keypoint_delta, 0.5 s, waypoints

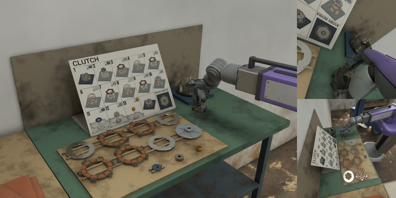R 218 600 1172, 0 100 0, -20 0 98, 50, tips 16 13 123, 24 78 123, 5 79 123, -8 29 65, -17 31 56. Base. Camera 656, 0 44 90, 100 -1 0

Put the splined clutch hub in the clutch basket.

R499497499498501515504501486t501535489i498479497m500480494r500500498l500500500
